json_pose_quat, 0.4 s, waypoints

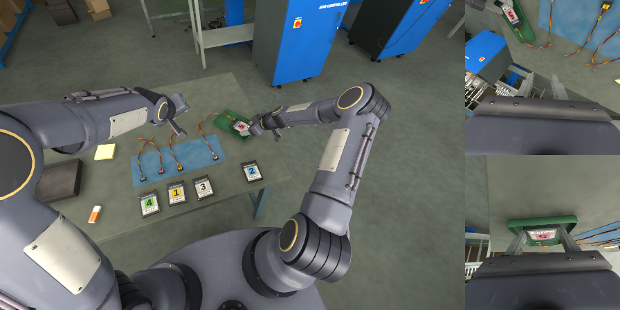R 627 -266 27, 53 42 -73, -62 79 0, 69. L 562 16 268, 63 -23 -74, -11 92 -38, 38. Camera 41 -21 744, 53 -16 -83, -28 -96 0
{"right": {"position": [0.627, -0.266, 0.027], "rotation": [0.344, -0.305, 0.880, 0.118], "gripper": 0.069}, "left": {"position": [0.562, 0.016, 0.268], "rotation": [0.318, -0.115, 0.926, -0.165], "gripper": 0.038}}

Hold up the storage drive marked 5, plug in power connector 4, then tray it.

{"right": {"position": [0.627, -0.266, 0.021], "gripper": 0.082}}
